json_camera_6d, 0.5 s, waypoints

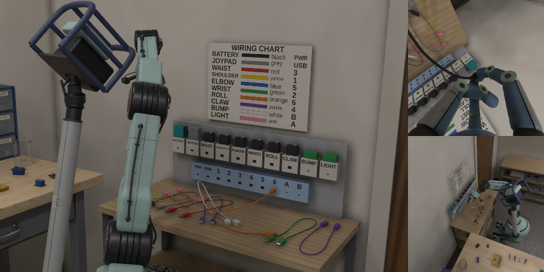R -191 -153 1765, -4 59 81, -2 -81 59, 21, tips 0 29 102, 13 2 142, -13 3 142. Base. Camera 652, 1 -98 -22
{"arm": {"position": [-0.191, -0.153, 1.765], "rotation": [-0.999, -0.008, -0.040, -0.017, -0.807, 0.590], "gripper": 0.021, "thumb": [0.000, 0.029, 0.102], "index": [0.013, 0.002, 0.142], "middle": [-0.013, 0.003, 0.142]}, "base": [0.000, 0.000, 0.000]}

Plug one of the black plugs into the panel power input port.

{"arm": {"position": [-0.184, -0.058, 1.740], "rotation": [-0.999, -0.022, 0.033, 0.039, -0.732, 0.680], "gripper": 0.006, "thumb": [0.000, 0.028, 0.101], "index": [-0.004, 0.001, 0.133], "middle": [0.004, 0.000, 0.133]}, "base": [0.000, 0.000, 0.000]}
